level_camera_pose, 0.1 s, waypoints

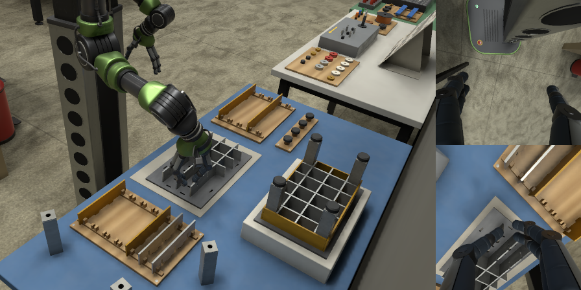R -7 724 816, -5 100 -1, -96 -6 -27, 15, tips 0 -17 146, 12 15 146, -12 15 146. L -239 744 1513, -9 99 4, -90 -10 41, 126, tips 0 75 145, 12 -74 147, -12 -74 147. Base. Camera 822, 6 60 80, 100 -9 0
R498681454495600499404494473015t500500500i500500500m500500500 L440686628491599504410490541126t500500500i500500500m500500500 B500500500

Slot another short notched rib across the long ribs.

R495681448495600499401495488015m500500501 B500501500
